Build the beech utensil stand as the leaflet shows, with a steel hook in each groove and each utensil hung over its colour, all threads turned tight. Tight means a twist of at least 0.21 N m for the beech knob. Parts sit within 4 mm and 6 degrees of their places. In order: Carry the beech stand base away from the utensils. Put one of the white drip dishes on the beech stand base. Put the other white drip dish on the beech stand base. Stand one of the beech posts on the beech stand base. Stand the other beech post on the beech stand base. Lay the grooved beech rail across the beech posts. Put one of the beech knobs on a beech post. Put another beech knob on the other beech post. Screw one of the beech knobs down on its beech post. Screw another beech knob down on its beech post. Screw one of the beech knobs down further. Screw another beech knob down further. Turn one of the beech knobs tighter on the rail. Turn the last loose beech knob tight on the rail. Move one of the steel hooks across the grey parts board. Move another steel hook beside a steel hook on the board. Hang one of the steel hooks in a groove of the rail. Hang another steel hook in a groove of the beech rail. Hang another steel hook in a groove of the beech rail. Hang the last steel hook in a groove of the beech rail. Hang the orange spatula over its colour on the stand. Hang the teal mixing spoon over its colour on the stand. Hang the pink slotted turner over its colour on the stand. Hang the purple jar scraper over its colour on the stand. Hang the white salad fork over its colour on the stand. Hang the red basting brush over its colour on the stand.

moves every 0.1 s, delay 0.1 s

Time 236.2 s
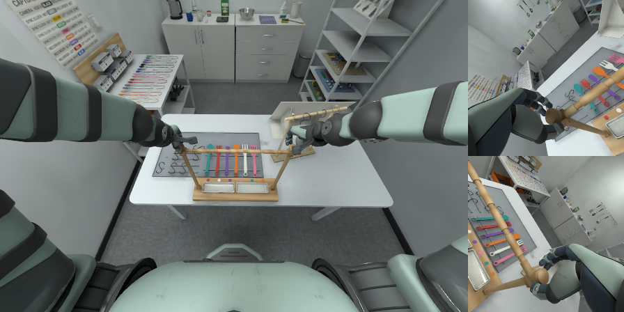C556 R549605331500600500472500596037t511514604i521562605m506565605r491535549e577508260 L452606331500600499528499404038t516485604i520434606m503436605r492465550e449504262 E500555

R500500499500484500500t501497500i499505500r500499505 L500501500501483500500i499499500m502497500r500501504
R498499499500492500500m500499501 Li500501500r500501504
Rr500499504 Lt499499500i500501500r500501504
R497499498 L497499498
hold
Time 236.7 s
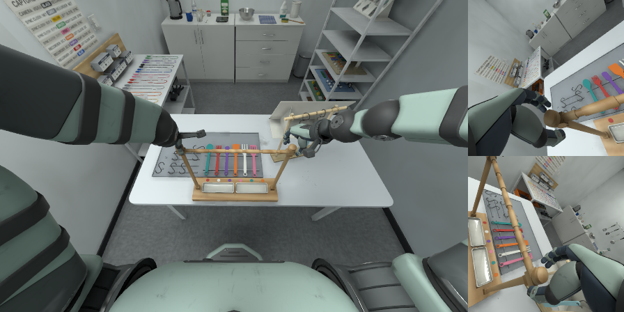C556 R549605331500600500458500591044t512511604i520567605m506567605r491534555e581510260 L452606331500600500542500409043t513489604i520433605m505432605r492466555e454505262 E500555

Rt500504501i500497500m500497500 Lt500496500i500504500m501503500
R501500498500501500500t500508501i500493500m500493500 L501499498t500493500i500507500m501507500
Rt500510500i500490500m500490500 L500499498499500500500t500490500i500510500m500510500
Rt500512500i500489500m500489500 Lt500489500i500511500m500511500
Rt501503499i500498500m499498499 L499499499t500490500i500506500m500510500
